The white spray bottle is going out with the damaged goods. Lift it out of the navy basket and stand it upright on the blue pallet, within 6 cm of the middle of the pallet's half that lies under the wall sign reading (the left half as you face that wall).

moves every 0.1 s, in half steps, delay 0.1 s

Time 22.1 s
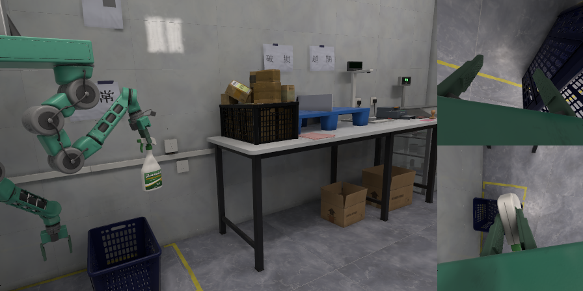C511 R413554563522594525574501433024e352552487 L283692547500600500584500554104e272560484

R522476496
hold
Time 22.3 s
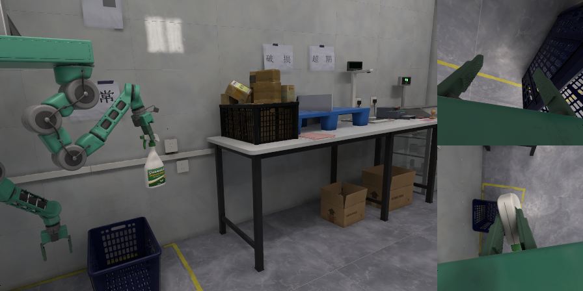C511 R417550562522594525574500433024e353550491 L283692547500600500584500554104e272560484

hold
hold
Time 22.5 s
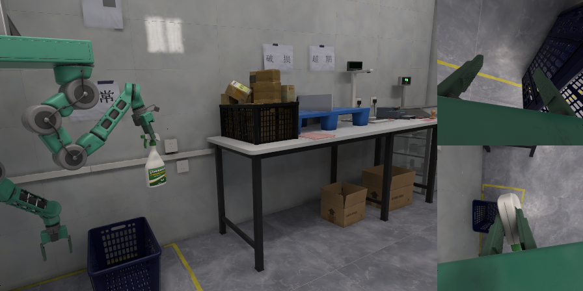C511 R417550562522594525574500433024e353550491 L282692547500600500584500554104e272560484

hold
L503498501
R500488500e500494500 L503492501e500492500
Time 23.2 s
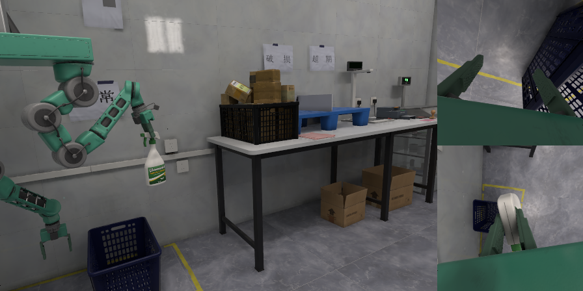C511 R417547562522594525574500433024e354547491 L282689547500600500584500554104e272557483

R500448500e500452500 L502452499e497462488
R500442500e503446501 L502446499e496466478
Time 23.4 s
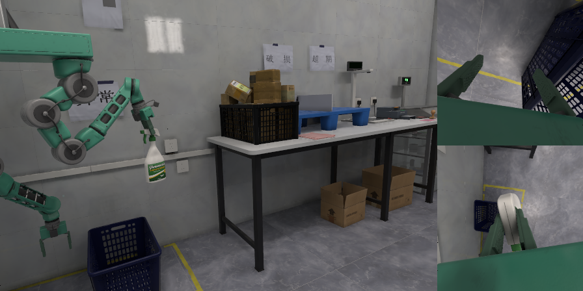C511 R417543562522594525574500433024e353543491 L283685548500600500584500554104e272554483

R500440500e503446501 L500446500e496466480
R501444502e501448502 L501448502e497460488
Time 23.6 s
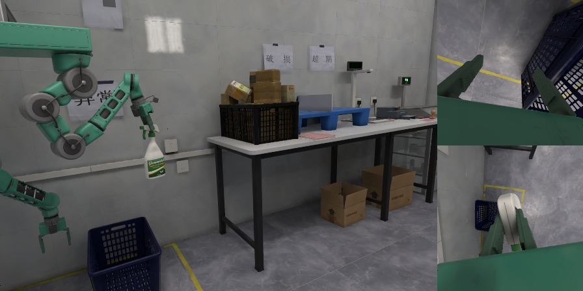C511 R417538562522594525574500433024e354538491 L283680547500600500584500554104e272550481

R501450502e500452500 L501452502e499454498
R501448502e500452500 L503452501e499454498
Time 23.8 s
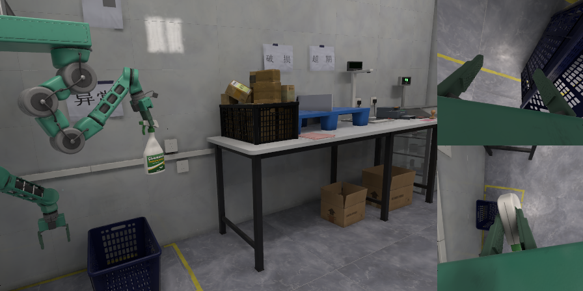C511 R417532562522594525574500433024e354533492 L282675547500600500584500554104e272546480

R500446500e500450500 L502452499e499454498
R500448500e500450500 L502454499e500452500
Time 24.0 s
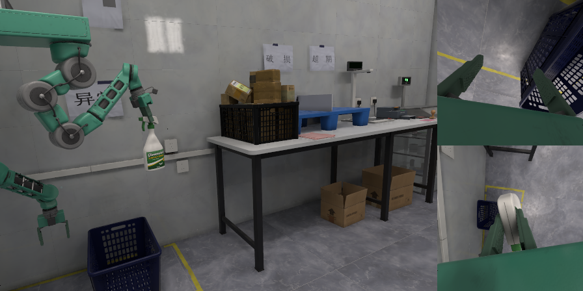C511 R417528562522594525574500433024e354528492 L282670548500600500584500554104e272542479

R502450499e500452500 L501454502e501452502
R501450502e500454500 L501454502e500452504
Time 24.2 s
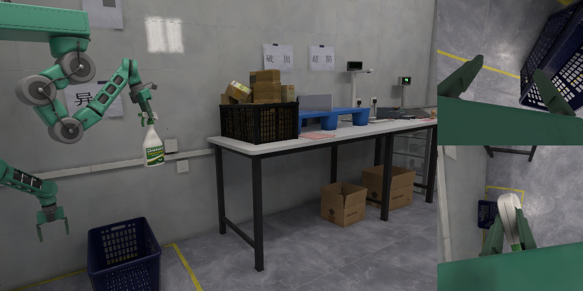C511 R417523562522594525574500433024e354523491 L283665547500600500584500554104e272537479

R501448502e500452500 L501454502e501452502
R500452500e500454500 L503456501e500450504
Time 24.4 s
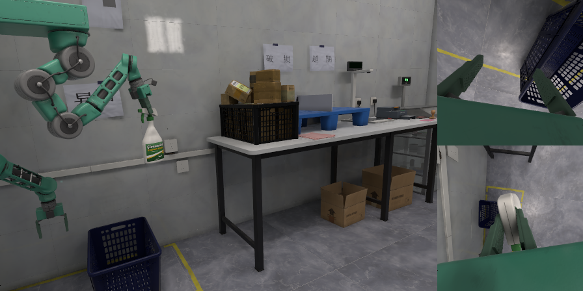C511 R417517562522594525574500433024e354516492 L283659547500600500584500554104e272530480

R502448499e500452500 L500454500e501452502
R500448500e500450500 L500452500e499454498
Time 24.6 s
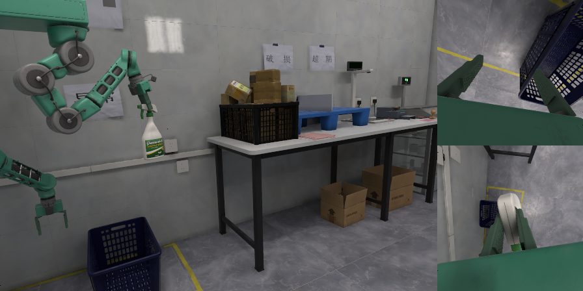C511 R417513562522594525574500433024e354514492 L283656547500600500584500554104e272527480

R501448502e500452500 L501454502e501452502
R500450500e500452500 L503454501e500454500
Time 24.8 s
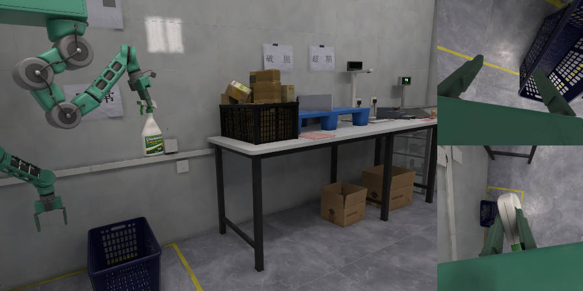C511 R417509562522594525574500433024e354509492 L282651547500600500584500554104e272522480

R500448500e500452500 L503452501e499456498
R500446500e500450500 L503452501e499454496
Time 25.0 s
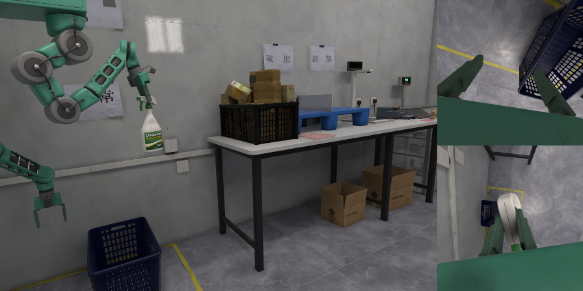C511 R417504562522594525574500433024e354504492 L282646547500600500584500554104e272518480

R500448500e500452500 L500454500e500454500
R501454502e500456500 L500458500e500450506
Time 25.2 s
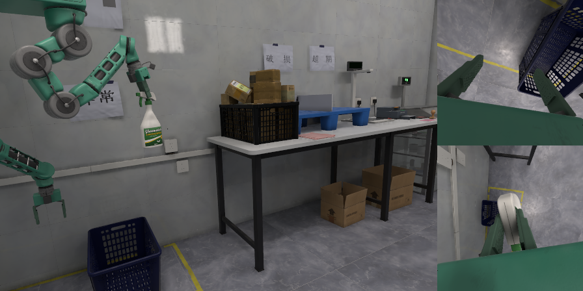C511 R417499562522594525574500433024e354500492 L283641547500600500584500554104e272513479

R501452502e500454500 L501454502e501452502
R500448500e500450500 L503452501e499454498
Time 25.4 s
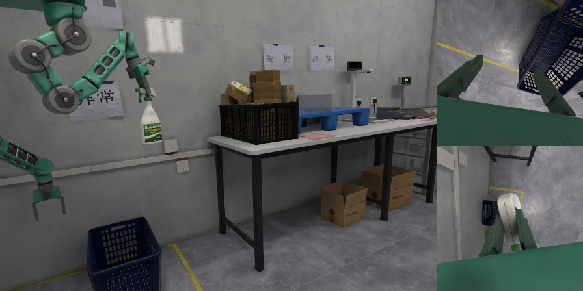C511 R417495562522594525574500433024e354495491 L282637547500600500584500554104e272508480

R502446499e500448500 L503450501e499454498
R502448499e500452500 L502454499e501450504
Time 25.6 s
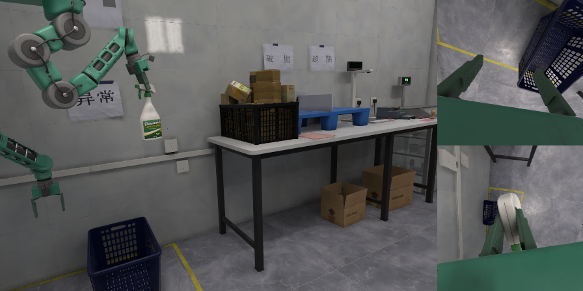C511 R416490562522594525574500433024e354490491 L283632548500600500584500554104e272504480

R501446502e501452502 L501452502e501452502
R500448500e500450500 L501452502e500454500
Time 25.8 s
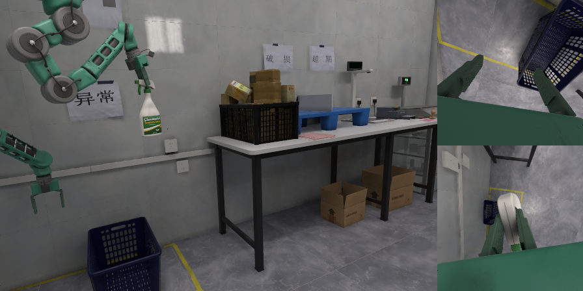C511 R417485562522594525574500433024e354485492 L283627547500600500584500554104e272499480

R500448500e500452500 L500454500e501452502
R500454500e499456498 L500460500e503446512
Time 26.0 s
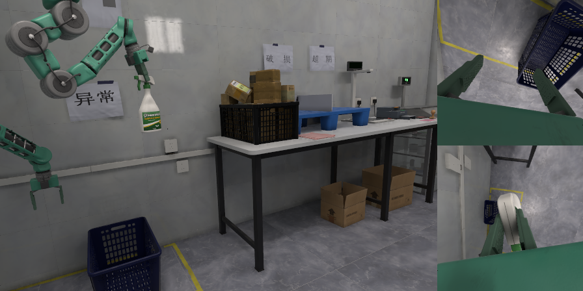C511 R417480562522594525574500433024e354481492 L283622548500600500584500554104e272494480

R501460502e499460498 L501466502e504440526
R501470502e499470498 L501472504e503450525
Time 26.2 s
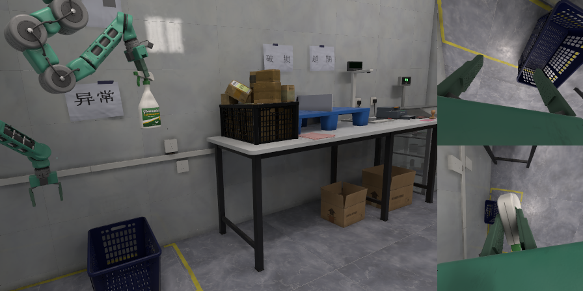C511 R417476562522594525574500433024e354476491 L282618547500600500584500554104e272489480

R502476499e500482500 L501482502e503470512
Re500492500 L502492499e500490500
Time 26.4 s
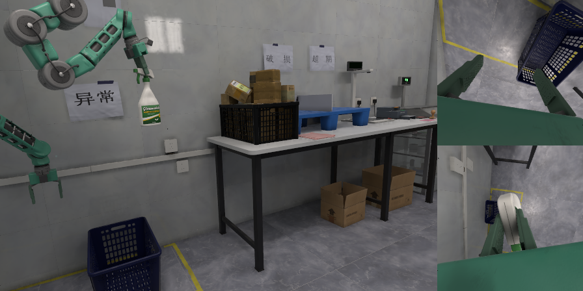C511 R417473562523594526574500433024e354473491 L283615548500600500584500554104e272483483

hold
R500494500
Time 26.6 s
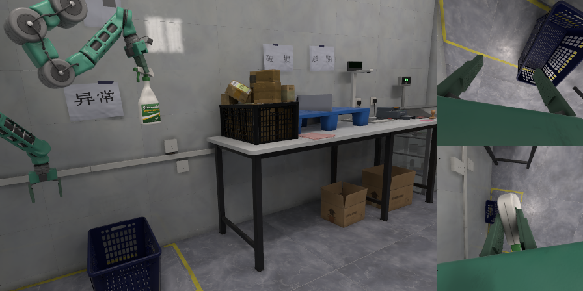C511 R417472562522594525574500433024e354472491 L282614547500600500584500554104e272482484

hold
hold
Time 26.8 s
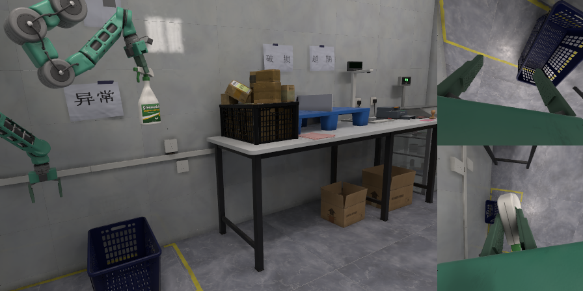C511 R417472562522594525574500433024e354472491 L283614547500600500584500554104e273482484

hold
E494495
E473478
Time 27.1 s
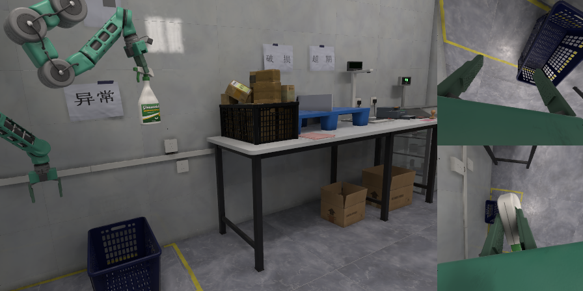C511 R417472562522594525574500433024e354472491 L283614547500600500584500554104e273482484

E442452
E414428
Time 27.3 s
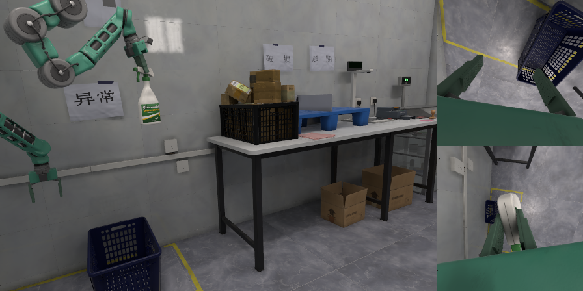C511 R417472562522594525574500433024e354472491 L283614547500600500584500554104e272482484

E401418
E411426
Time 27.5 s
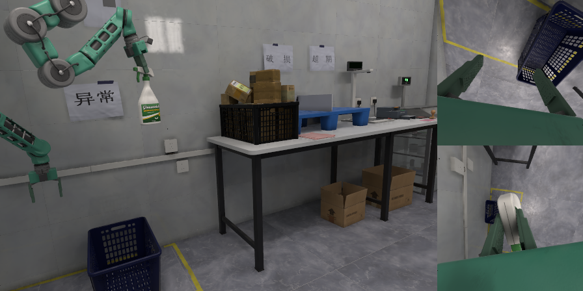C511 R417472562522594525574500433024e354472491 L283614547500600500584500554104e272482484

E440450
hold
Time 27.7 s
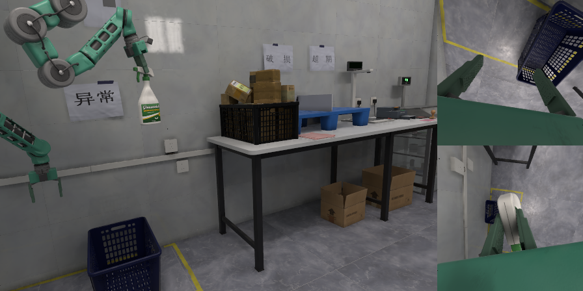C511 R417472562522594525574500433024e354472491 L283614547500600500584500554104e273482484

hold
hold
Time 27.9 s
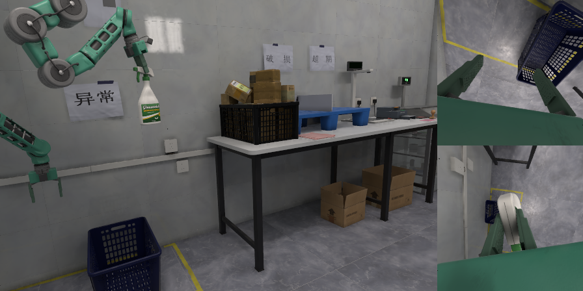C511 R417472562522594525574500433024e354472491 L283614547500600500584500554104e273482484

hold
hold
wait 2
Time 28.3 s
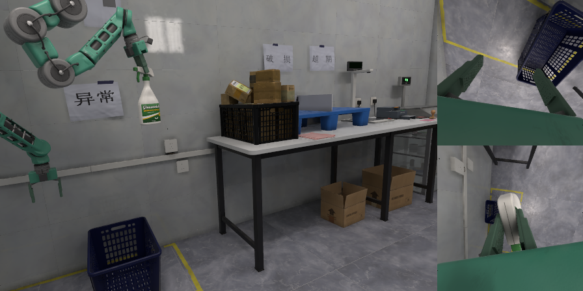C511 R417472562522594525574500433024e354472491 L283614547500600500584500554104e273482484

B499499500
B497497501
B494494502
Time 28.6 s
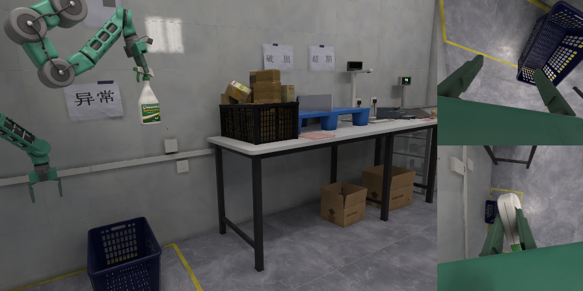C511 R417472562522594525574500433024e354472491 L283614547500600500584500554104e273482484

B491492503
B489490504
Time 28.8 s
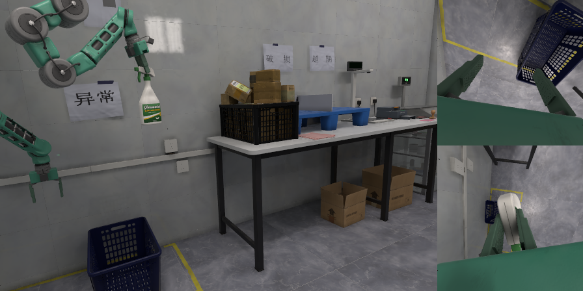C511 R419472562522594526575500433024e356472491 L285614547500600500584500555104e275482483

B487487505
B484484506
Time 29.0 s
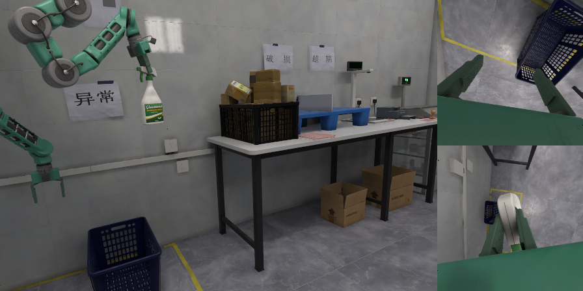C511 R421472561522594526575500434024e358472490 L287614545500600500583500555104e277482482

B481482507
B479480507
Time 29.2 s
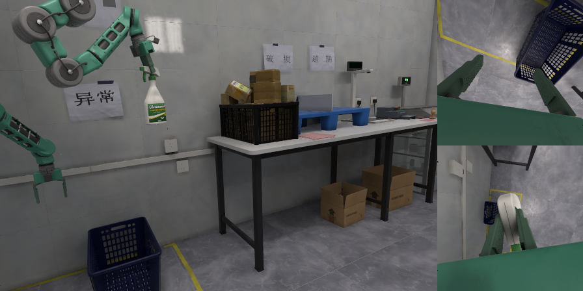C511 R425472562522594526576501435024e362472490 L291614544500600500583500556104e281482481

B477478508
B475476509
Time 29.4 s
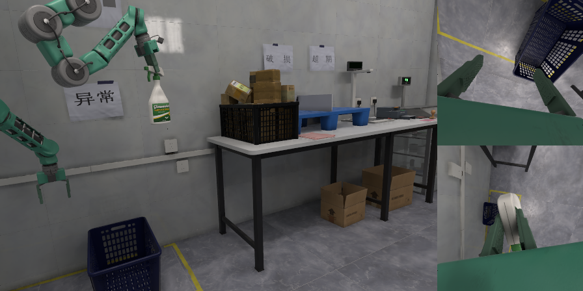C511 R431472561522594526576500435024e368472489 L297614542500600500582500557104e287482479

B473473510
B470471511
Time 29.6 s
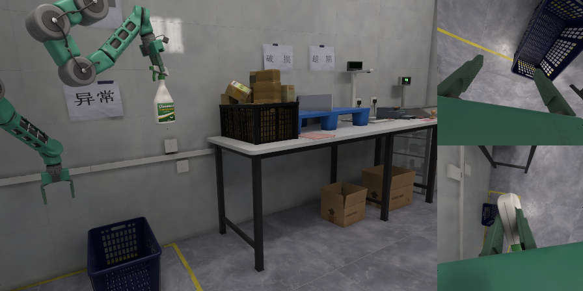C511 R437472561521594526577500437024e375472488 L304614540500600500581500558104e294482477

B468469511
B466467512
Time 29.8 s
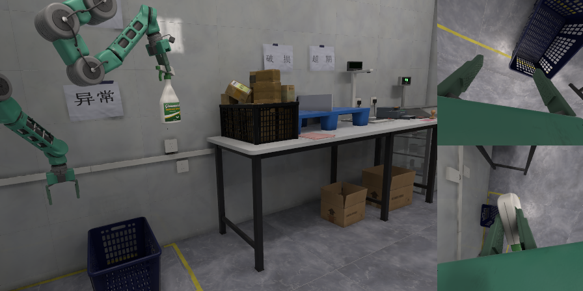C511 R444472561521594527578501438024e383472487 L311614538500600500580500559104e303482475

B465466513
B463464514
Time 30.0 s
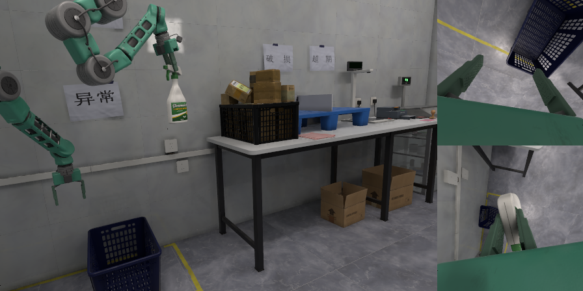C511 R453472561520594527579500439024e393472486 L320614536500600500579500561104e313482472

B461462514
B458460515
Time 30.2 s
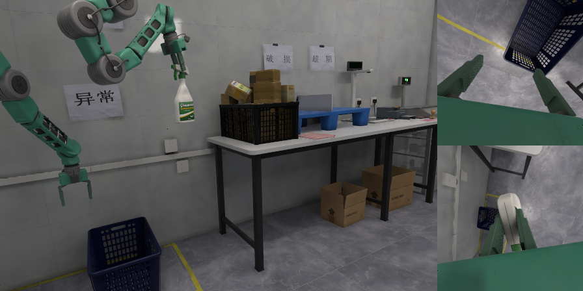C511 R462472561520594527581500441024e403472485 L330614533500600500578500562104e323482469

B457458515
B456457515
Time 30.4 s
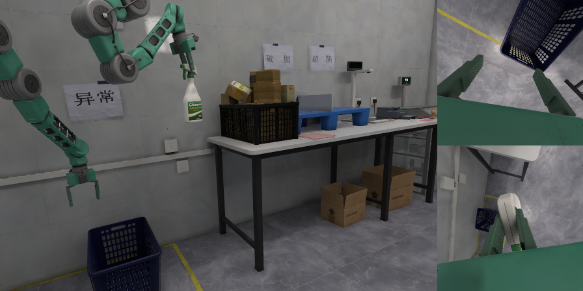C511 R472472561519594528582500443024e415472484 L341614531500600500577500564104e336482467

B455455516
B453454517
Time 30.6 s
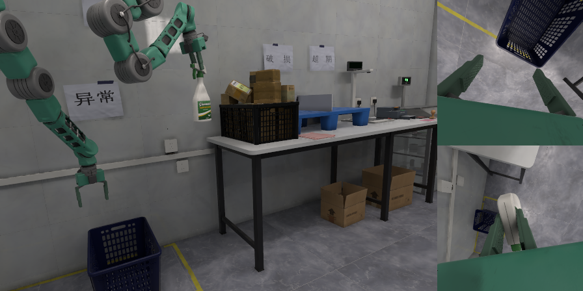C511 R483472562518594528583500445024e428472483 L353614528500600500575500566104e349482464

B452453518
B451452518
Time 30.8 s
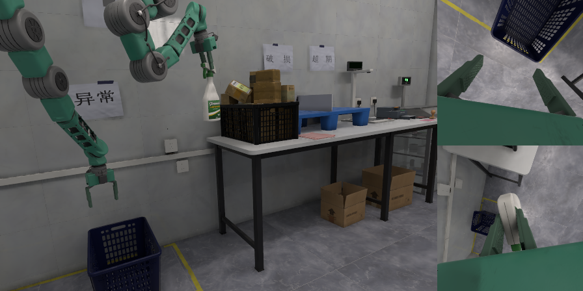C511 R495472563518594529585500447024e442472483 L366614526500600500573500568104e363482462

B450451518
B449450518
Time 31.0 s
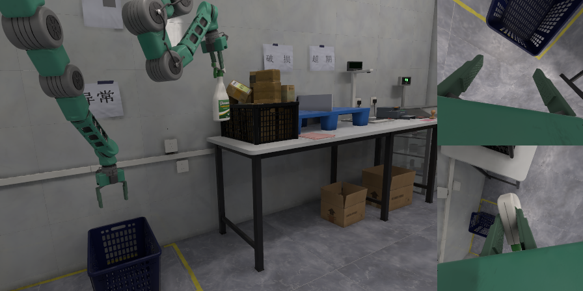C511 R507472565517594529586500449024e456472483 L378614524500600500571500570104e378482460

B448448519
B447448519
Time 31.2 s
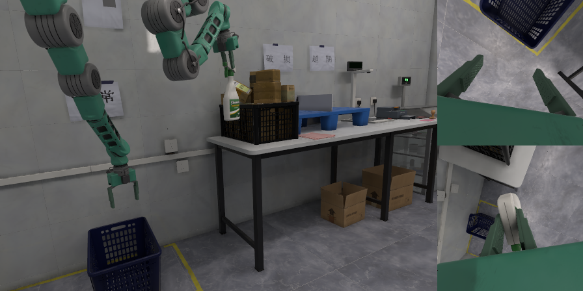C511 R523472567516594530588500452024e478472484 L396614522500600500569500572104e401482458

B446447519
B446446520
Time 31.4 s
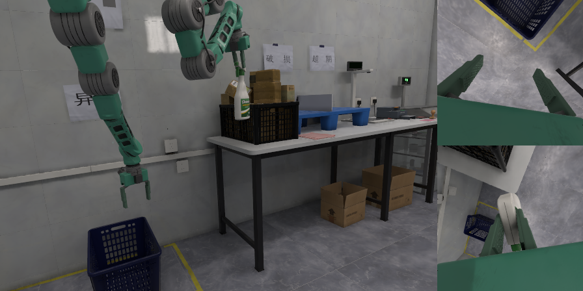C511 R536472570515594530589500455024e493472485 L410614521500600500567500574104e417482456

B445446520
B445446520
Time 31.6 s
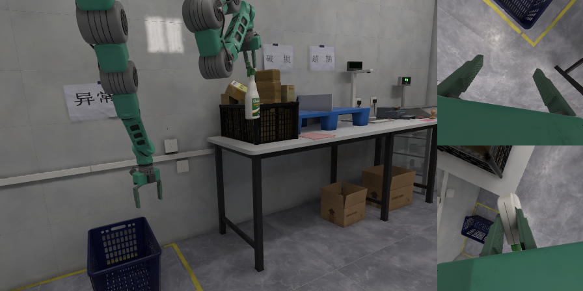C511 R546472572514594531590500457024e501472486 L421614520500600500565500576104e425482456

B446446520
B445446520
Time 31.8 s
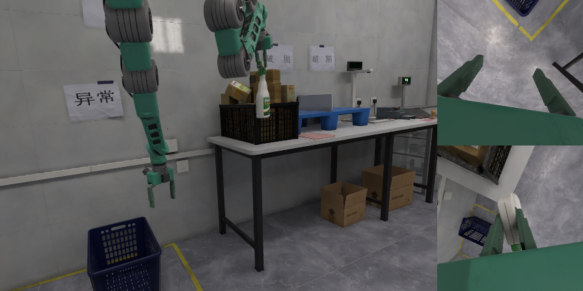C511 R559472575513594531591500460024e517472488 L436614519500600500563500578104e442482456

B445446520
B445446520
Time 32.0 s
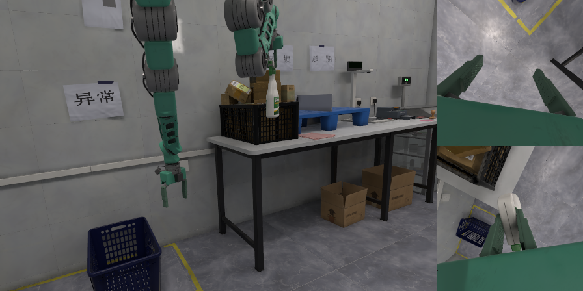C511 R572472579512594532593500462024e533472490 L451614519500600500560500580104e459482456

B446446520
B445446519
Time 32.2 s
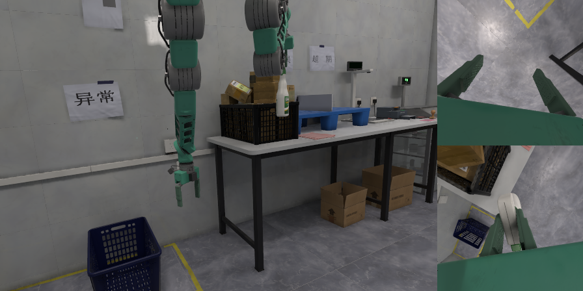C511 R585472582512594532594500465024e548472493 L466614519500600500558500581104e475482456

B445446519
B446447519
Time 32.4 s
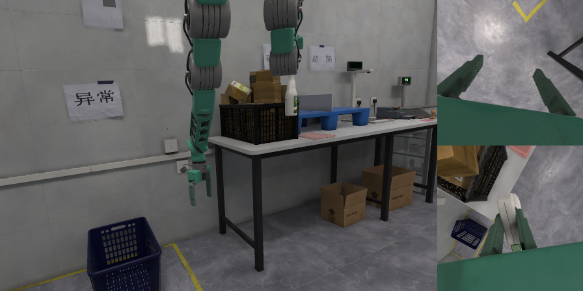C511 R597472587510594532595501468024e564472496 L480614521500600500556500583104e492482458

B448449519
B449450519
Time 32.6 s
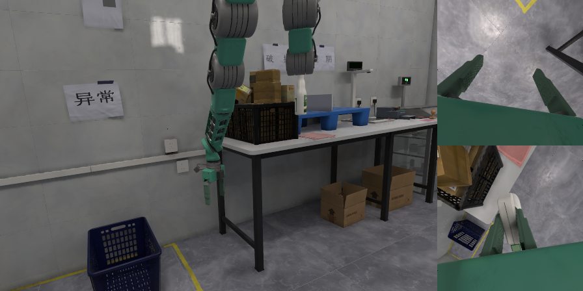C511 R613472592509594532596500471024e586472502 L498614522500600500553500585104e516482460

B450451519
B450451518
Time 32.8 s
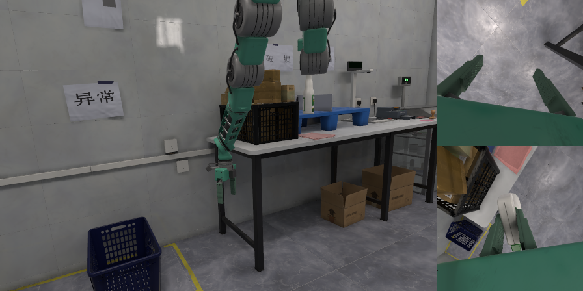C511 R624472597508594533597500474024e600472506 L511614523500600500550500586104e531482462

B452452517
B453453517
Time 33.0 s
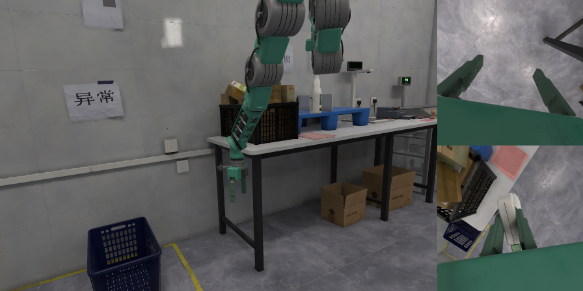C511 R633472601508594533597500476024e607472508 L521614525500600500549500587104e539482463

B454454517
B455457516
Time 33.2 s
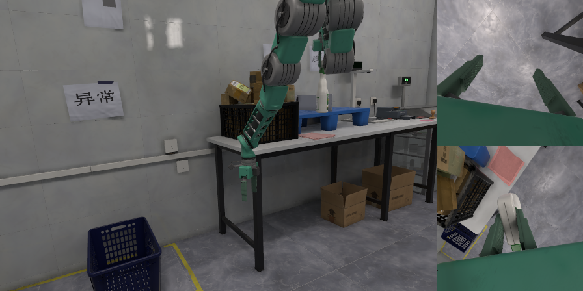C511 R643472606507594533598500479024e620472512 L534614527500600500546500589104e553482466

B457459515
B459460515
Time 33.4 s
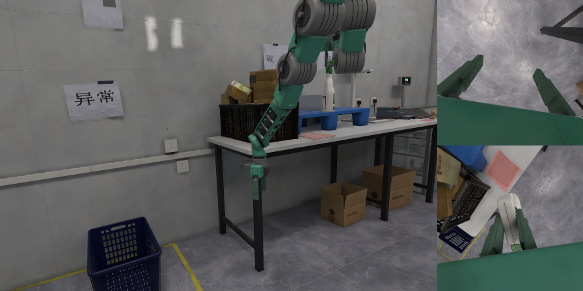C511 R653472611506594533598500481024e632472517 L545614529500600500544500590104e566482469

B461461514
B462463514
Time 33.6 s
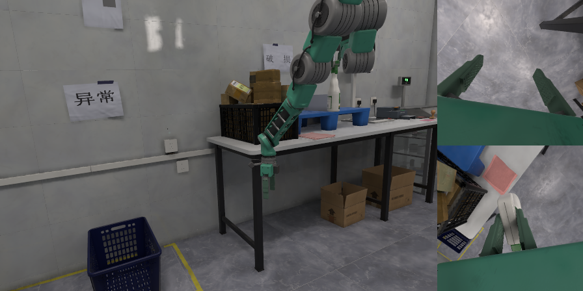C511 R662472615505594533599500483024e643472521 L556614531500600500542500591104e579482471

B463465513
B466467512
